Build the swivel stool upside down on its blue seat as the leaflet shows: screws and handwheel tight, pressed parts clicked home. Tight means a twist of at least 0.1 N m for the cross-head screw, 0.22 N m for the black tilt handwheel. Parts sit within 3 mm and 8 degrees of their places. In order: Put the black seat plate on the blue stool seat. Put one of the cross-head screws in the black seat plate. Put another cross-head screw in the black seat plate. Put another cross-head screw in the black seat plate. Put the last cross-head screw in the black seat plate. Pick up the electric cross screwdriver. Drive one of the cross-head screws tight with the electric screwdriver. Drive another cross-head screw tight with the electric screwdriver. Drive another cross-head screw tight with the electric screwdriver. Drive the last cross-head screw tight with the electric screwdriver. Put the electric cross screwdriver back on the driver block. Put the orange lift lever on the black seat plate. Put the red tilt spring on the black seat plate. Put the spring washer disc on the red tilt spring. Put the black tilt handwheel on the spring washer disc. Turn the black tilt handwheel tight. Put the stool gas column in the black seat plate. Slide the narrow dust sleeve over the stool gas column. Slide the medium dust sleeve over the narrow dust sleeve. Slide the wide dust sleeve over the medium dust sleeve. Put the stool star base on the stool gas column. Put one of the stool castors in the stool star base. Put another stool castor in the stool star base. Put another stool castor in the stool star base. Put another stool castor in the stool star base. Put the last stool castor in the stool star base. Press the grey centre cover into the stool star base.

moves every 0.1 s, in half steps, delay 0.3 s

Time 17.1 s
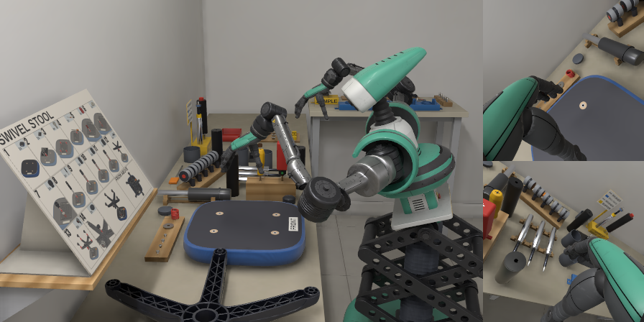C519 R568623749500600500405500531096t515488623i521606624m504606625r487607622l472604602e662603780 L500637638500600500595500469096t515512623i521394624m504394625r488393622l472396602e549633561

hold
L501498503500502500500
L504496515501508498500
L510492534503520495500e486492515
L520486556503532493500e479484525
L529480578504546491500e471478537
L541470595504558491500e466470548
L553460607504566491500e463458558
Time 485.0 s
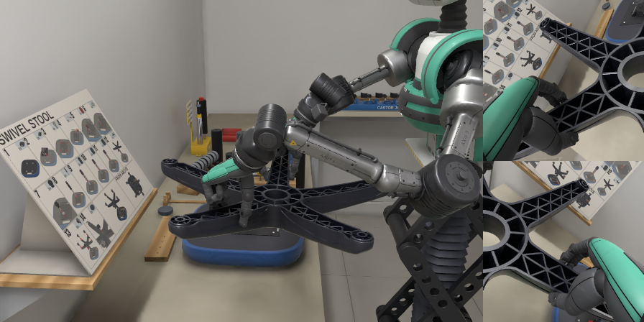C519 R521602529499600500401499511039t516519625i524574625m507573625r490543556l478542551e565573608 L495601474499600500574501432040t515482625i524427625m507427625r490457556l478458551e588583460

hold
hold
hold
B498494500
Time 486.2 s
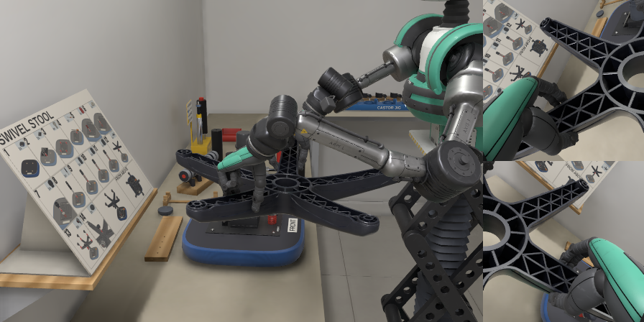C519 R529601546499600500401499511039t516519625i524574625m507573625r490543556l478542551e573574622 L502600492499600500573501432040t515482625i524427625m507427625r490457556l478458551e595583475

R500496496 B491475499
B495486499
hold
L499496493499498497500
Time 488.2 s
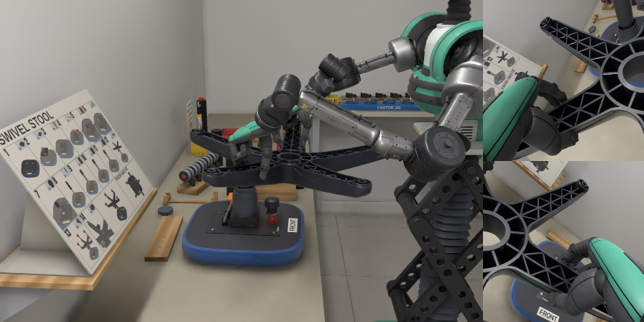C519 R532598580499600500401499512039t516519625i524574625m507573625r490543556l478542551e578567656 L505596525500600500573500432040t515482625i524427625m507427625r490457556l478458551e598583500

R475476575e508492557 L474476576
R475474575e511490556 L474476576
R477476576e512490554 L477474576
R477478576e513492553 L477478576501500498500
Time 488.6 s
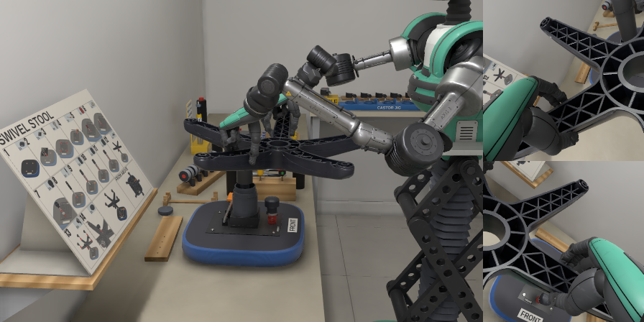C519 R526594596499600501401499512039t516519625i524574625m507573625r490543556l478542551e578565670 L499593541500600500573500432040t516482625i524427625m507427625r490457556l478458551e590582507

R477476576e514492549 L477476576
R475474575e517488548 L475476575
R478476574e518488546 L475476575
R477476576e519488544 L477476576
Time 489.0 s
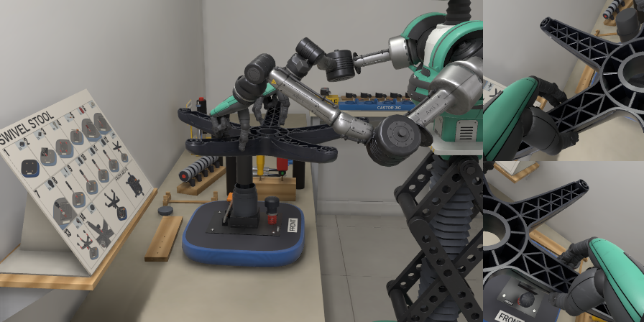C519 R520590612500600501401500512039t516519625i524574625m507573625r490543556l478542551e581564682 L493589557500600500573500432040t516482625i524427625m507427625r490457556l478458551e582580516

R477478576e519490540 L477476576
R475476575e518492535 L477474576
R478476574e518500531 L478476574
R478476574e517498528 L478476574
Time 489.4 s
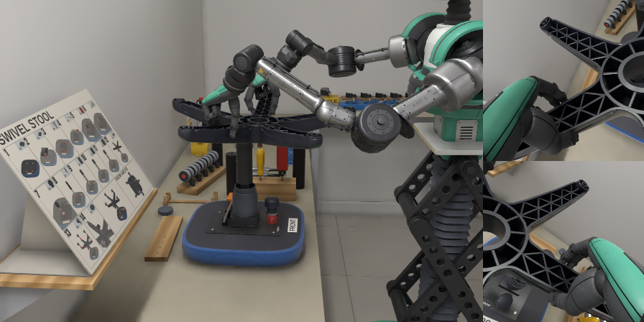C519 R514586628500600501401500512039t516519625i524574625m507573625r490543556l478542551e585562692 L487585573500600500573500432040t516482625i524427625m507427625r490457556l478458551e574576527

R479476572t503543483e517492526 L476476573
R480478566e514488522 L480476566
R484484557e513490519 L484484557
R491500538e509498513 L491500538
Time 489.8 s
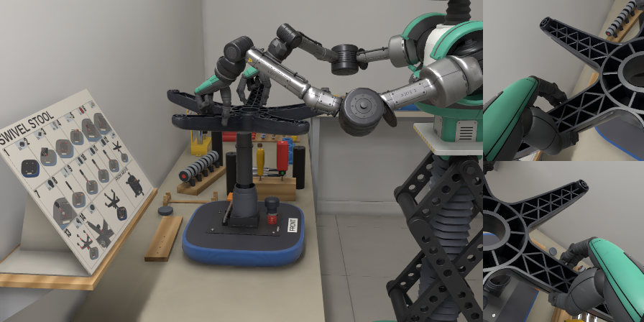C519 R509582644500600501401500512039t516519625i524574625m507573625r490543556l478542551e589561699 L482581589500600500573500432040t516482625i524427625m507427625r490457556l478458551e569569539

R497512521e507504508 L495512520
R501520507e506508505 L499520506
R502516501 L502516501
R505510498499500497500 L504508497
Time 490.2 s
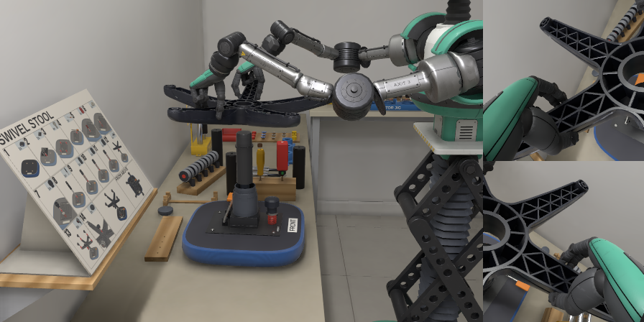C519 R505582655500600500401500512039t516519625i524574625m507573625r490543556l478542551e592560704 L478581600500600500573500432040t516482625i524427625m507427625r490457556l478458551e566562549

hold
hold
R504492500
hold
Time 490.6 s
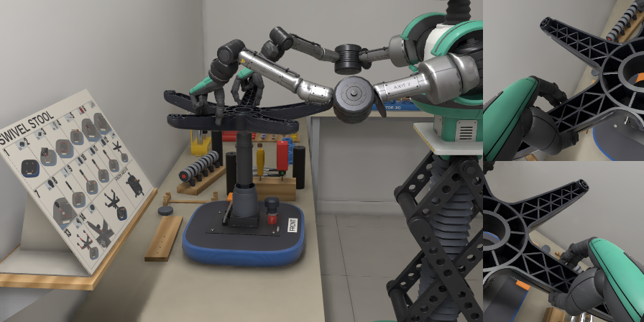C519 R504586655500600500401500512039t516519625i524574625m507573625r490543556l478542551e593562704 L478585601500600500573500432040t516482625i524427625m507427625r490457556l478458551e566564549

R503496499 L503496499499498497500
R503500499500500496500 L503500499497498496500
R502502501 L503500499497498496500
R502500501498498495500 L503500499497498496500
R502500501 L504500497497498496500
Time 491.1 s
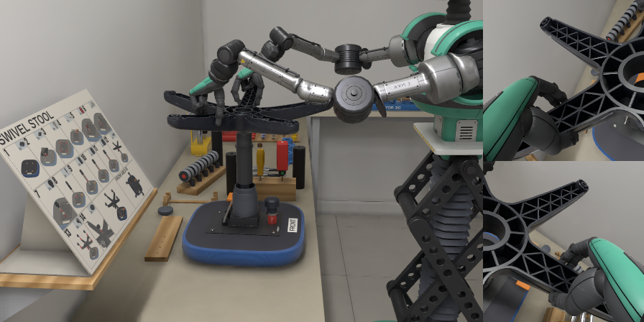C519 R504586655500600500401500512039t516519625i524574625m507573625r490543556l478542551e593562704 L478585601501600500573500432040t516482625i524427625m507427625r490457556l478458551e566564549

R502500501497498496500 L505502498497498496500
R503502499 L504502500499498497500
R503504499499500497500 L503504499499498497500
R504504500 L503504499
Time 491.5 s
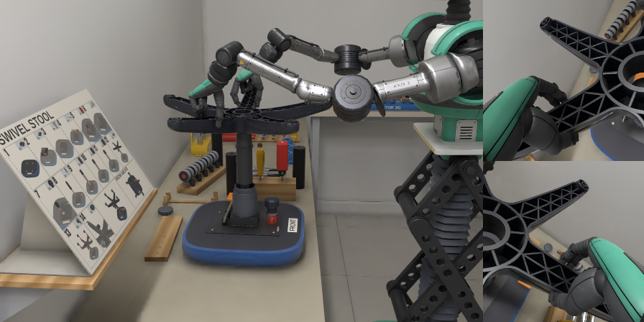C519 R504588655503600500401503511039t516519625i524574625m507573625r490543556l478542551e592562704 L478587601502600499573497432040t516482625i524427625m507427625r490457556l478458551e566564550

R504504500 L504504500
R504506500 L504504500
R504506500 L503504499
R504506500 L503504499
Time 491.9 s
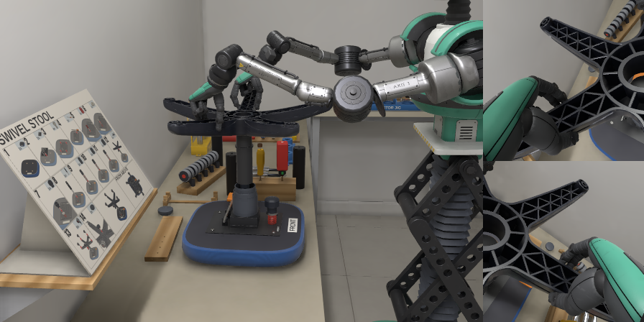C519 R504590655503600499401503511039t516519625i524574625m507573625r490543556l478542551e592563704 L478589601503600499574497432040t516482625i524427625m507427625r490457556l478458551e566564551

R503504499 L504504500
R503504499 L504504497
R504504500 L503504499
R504506500 L503506499
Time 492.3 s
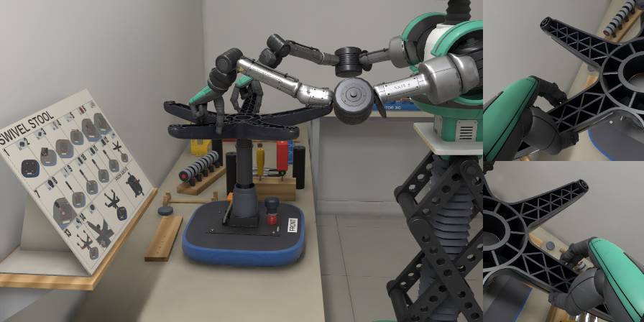C519 R504592655503600499401503511039t516519625i524574625m507573625r490543556l478542551e593564704 L478592601503600499574496432040t516482625i524427625m507427625r490457556l478458551e566565551

R504506500 L504506500
R504506500 L504506500
R504504500 L503504499
R503504499 L503504499
